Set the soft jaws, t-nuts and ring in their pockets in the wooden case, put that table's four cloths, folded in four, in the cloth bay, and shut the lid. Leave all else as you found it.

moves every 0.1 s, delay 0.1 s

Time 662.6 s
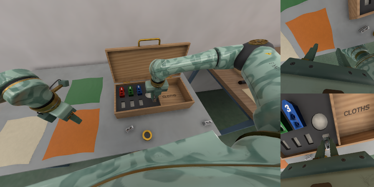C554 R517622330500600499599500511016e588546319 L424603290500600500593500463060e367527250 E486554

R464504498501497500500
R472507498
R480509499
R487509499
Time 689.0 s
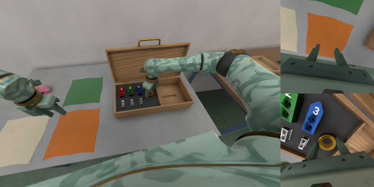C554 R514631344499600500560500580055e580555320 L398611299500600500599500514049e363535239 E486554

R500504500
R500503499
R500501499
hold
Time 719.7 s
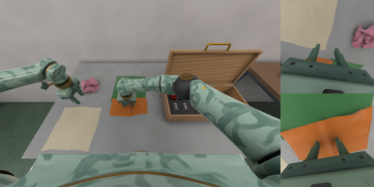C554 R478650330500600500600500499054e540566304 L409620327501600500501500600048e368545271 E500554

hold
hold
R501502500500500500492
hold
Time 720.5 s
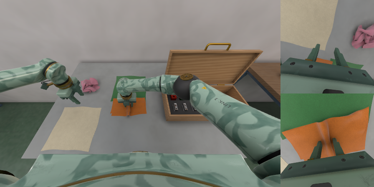C554 R478650330500600501600500499036e540566304 L409620327501600500501500600048e368545271 E500554

hold
R501502500499500500494
hold
hold
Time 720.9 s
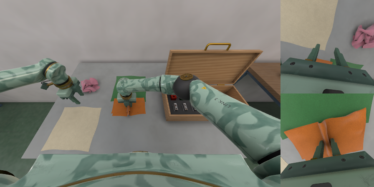C554 R478650330500600500600500499023e539566304 L409620327501600500501500600048e368545271 E500554

hold
R500502499500500499494
hold
hold
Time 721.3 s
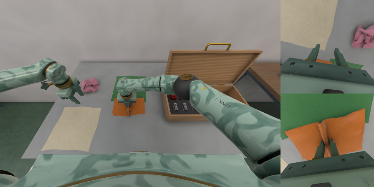C554 R478650330500600500600500499017e539566304 L409620327501600500501500600048e368545271 E500554

hold
R501502500500500500494
hold
hold
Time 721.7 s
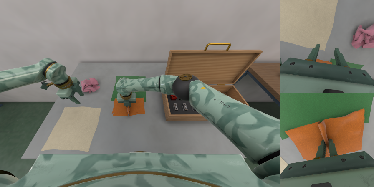C554 R478650330500600500600500499013e539566304 L409620327501600500501500600048e368545271 E500554

hold
R501502500500501500494
R501502500500501500494
R501502499500500500495
R501502499500500500495
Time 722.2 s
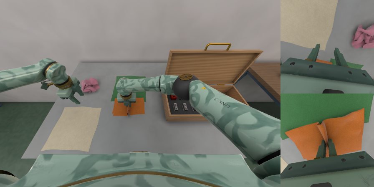C554 R478650330500600500600500499010e539566304 L409620327501600500501500600048e368545271 E500554

R501502500500500500495
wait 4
R501496499
R501489499
R500482499
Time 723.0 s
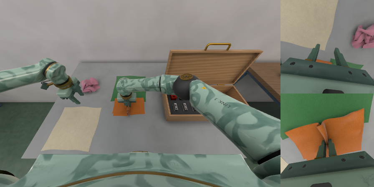C554 R478650330500600500600500499009e540566304 L409620327501600500501500600048e368545271 E500554

R500479499e504484506
R500475500
R501473499
R501471499
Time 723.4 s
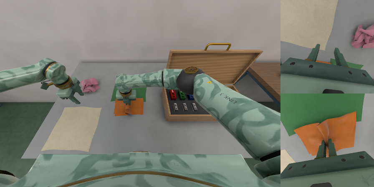C554 R478641330500600500600500499009e542560306 L409620327501600500501500600048e368545271 E500554

R500470499
R501470499
R502470498
R503470498
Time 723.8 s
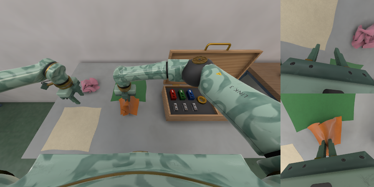C554 R478627330500600500600500499009e545550309 L409620327501600500501500600048e368545271 E500554

R505471498
R507473498
R508473498
R509475498
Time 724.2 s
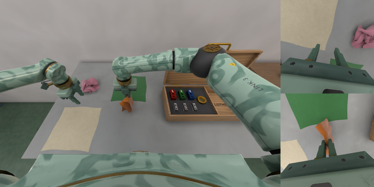C554 R480615329499600500600501499009e550542310 L409620327501600500501500600048e368545271 E500554

R508478498
R507482498
R505486498
R503491499
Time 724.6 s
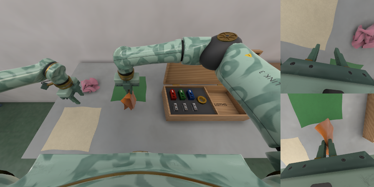C554 R483607328499600500600501499009e553537311 L409620327501600500501500600048e368545271 E500554

hold
hold
hold
hold
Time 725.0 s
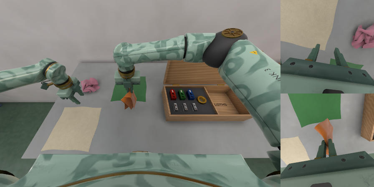C554 R484605328500600500600500499009e553536311 L409620327501600500501500600048e368545271 E500554

hold
hold
hold
hold
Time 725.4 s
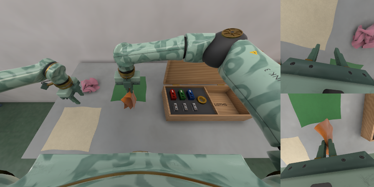C554 R484605328500600500600500499009e553536311 L409620327501600500501500600048e368545271 E500554

hold
hold
hold
hold
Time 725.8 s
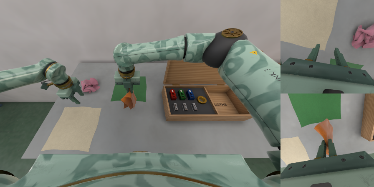C554 R484605328500600500600500499009e553536311 L409620327501600500501500600048e368545271 E500554

hold
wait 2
R502499500
R508496500
R516493500
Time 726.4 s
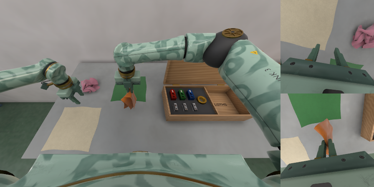C554 R485605329500600500600500499009e555536311 L409620327501600500501500600048e368545271 E500554

R523490500
R528489501
R532487501
R535486501
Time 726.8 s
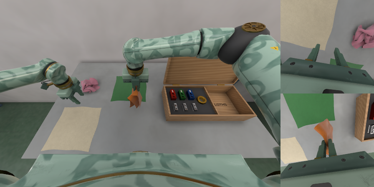C554 R496600329499600500600501499009e566532310 L409620327501600500501500600048e368545271 E500554

R538486501
R541487501
R544489502499500499500
R545493502
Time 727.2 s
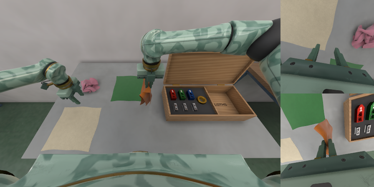C554 R513595330499600500600501499009e582528307 L409620327501600500501500600048e368545271 E500554

R547496502
R547498502
R549498502
R549499502
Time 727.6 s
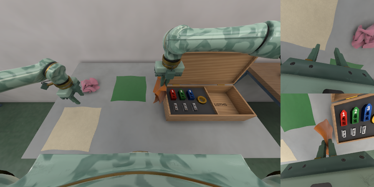C554 R530594330500600500600500499009e594528301 L409620327501600500501500600048e368545271 E500554

R549499503
R549500503
R548499502
R548499502
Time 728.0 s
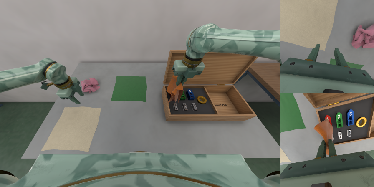C554 R551594331500600500600500499009e609530291 L409620327501600500501500600048e368545271 E500554

R547500502
R546503502
R543505502
R541508501
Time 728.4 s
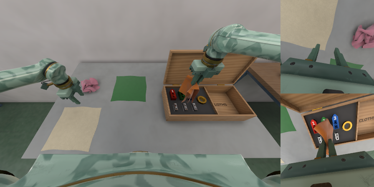C554 R573595332500600500600500499009e621533278 L409620327501600500501500600048e368545271 E500554

R539510500
R537512500
R534514500
R532515500
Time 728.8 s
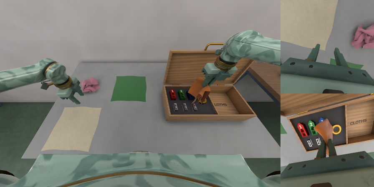C554 R587599332500600500600500499009e625536272 L409620327501600500501500600048e368545271 E500554

R530516500
R528517500
R527517500
R526517500
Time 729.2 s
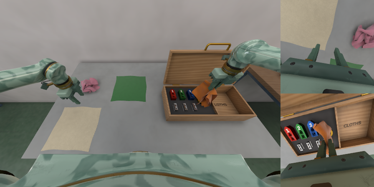C554 R600606332500600500600500499009e628539267 L409620327501600500501500600048e368545271 E500554

R526518499
R525517500
R525516500
R524516500
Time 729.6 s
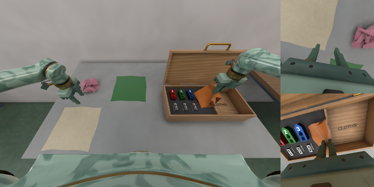C554 R612615332501600500600499499009e629542264 L409620327501600500501500600048e368545271 E500554

R523515500
R522514500
R522514499
R521514499
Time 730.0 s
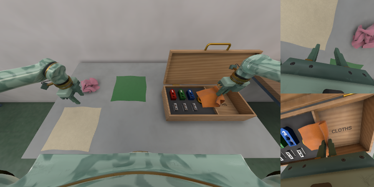C554 R622621332501600500600499499009e630545263 L409620327501600500501500600048e368545271 E500554

R521514500
R521514500
R520514500
R520514500
